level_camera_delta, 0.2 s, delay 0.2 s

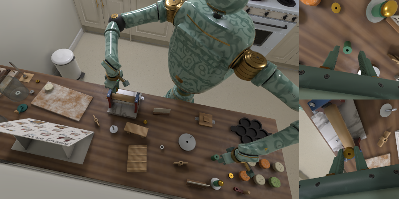R -132 801 504, 0 100 0, -39 0 -92, 24. L 472 895 143, -1 100 1, -98 -1 -21, 46. Base. Camera 1014, 7 87 48, 100 -8 0

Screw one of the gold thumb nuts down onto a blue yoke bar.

R500500500500500500476 L563519438500491499500 B500500500
